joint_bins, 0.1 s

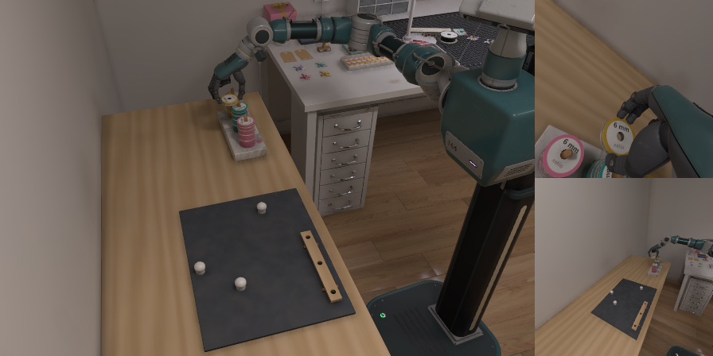R joints 52 88 -46 82 88 -57 -1, 513 -568 186, 2 0 -100, 99 -12 2, 50, tips 15 12 124, 24 76 125, 6 78 126, -10 42 58, -22 41 53. Torso joints 656. Base. Camera 825 700 948, -25 -72 -64, -94 34 -3

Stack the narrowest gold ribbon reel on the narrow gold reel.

127 129 128 119 136 128 115 93 128 128 128 128 128 128 128 128 128 128 128 128 128 128 128 128 128 128 128
